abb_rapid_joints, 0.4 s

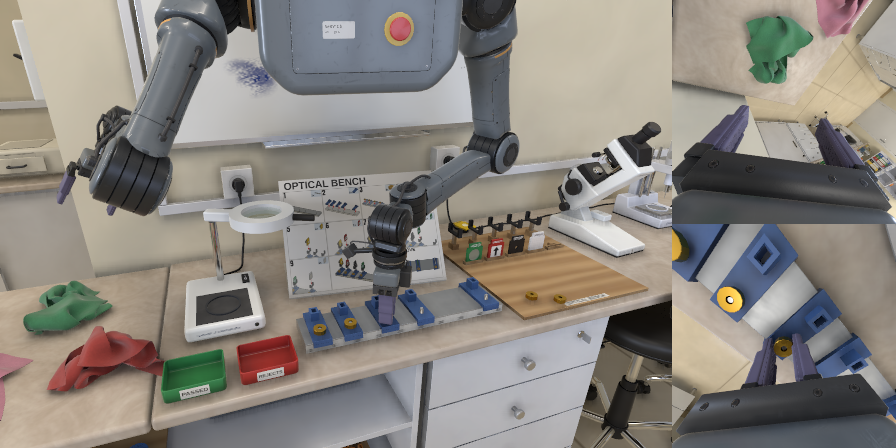R joints 18 24 -121 109 -20 -80 -108, -61 -63 48, 0 0 -100, 91 -41 0, 26. L joints -41 17 33 129 14 -88 0, 190 591 256, 0 57 -82, -48 72 50, 94. Torso joints 577. Base. Camera -766 142 562, 91 -13 -39, -14 -99 -2
T_ROB_R: MoveAbsJ [17.6,23.8,-120.9,109.5,-20.0,-79.5,-108.0], vmax, fine, tool0;
T_ROB_R: g_MoveTo 25.5;
T_ROB_L: MoveAbsJ [-41.2,16.8,33.3,129.0,13.6,-88.2,0.1], vmax, fine, tool0;
T_ROB_L: g_MoveTo 94.0;
Set_torso [577.1];
Set_base [0.0,0.0,0.0];

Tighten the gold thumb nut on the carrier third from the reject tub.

T_ROB_R: MoveAbsJ [15.1,26.1,-122.6,109.9,4.4,-79.8,-78.2], vmax, fine, tool0;
T_ROB_R: g_MoveTo 0.5;
T_ROB_L: MoveAbsJ [-41.2,16.9,33.2,129.0,13.7,-88.2,0.2], vmax, fine, tool0;
Set_base [0.0,0.1,0.0];
